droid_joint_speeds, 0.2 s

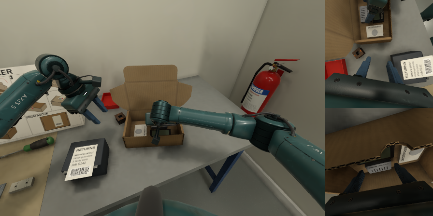R joints 65 18 -82 93 -146 81 76, 544 -23 888, 55 0 -83, 1 100 1, 85. L joints 58 42 -43 98 -102 100 -65, 495 199 1000, 7 -30 -95, -94 29 -16, 45. Torso joints 418. Base. Head -4 41. Camera 114 -6 1354, 75 -5 -66, -7 -100 0

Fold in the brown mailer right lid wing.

[0.17, 0.14, 0.18, 0.65, 0.22, 0.55, 0.15, 0.23, 0.12, 0.10, 0.43, -0.68, 0.70, 0.12, -0.11, 0.59, 0.000, 0.000, 0.000, 0.00, 0.00, 0.00]
